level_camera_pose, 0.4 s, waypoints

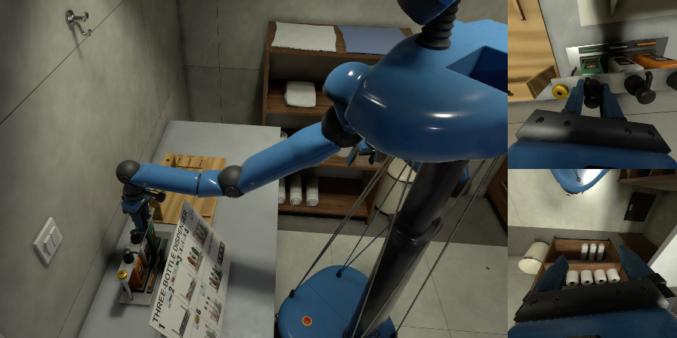R 474 1020 1179, -14 97 20, -97 -9 -22, 94. L -359 992 820, 0 100 0, -36 0 -93, 31. Base. Camera 1979, 2 67 74, 100 -2 0
R618755545486597520403491478094 L410748455500600500464500407031 B500500500

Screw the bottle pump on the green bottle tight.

L410748455500600500465500406044
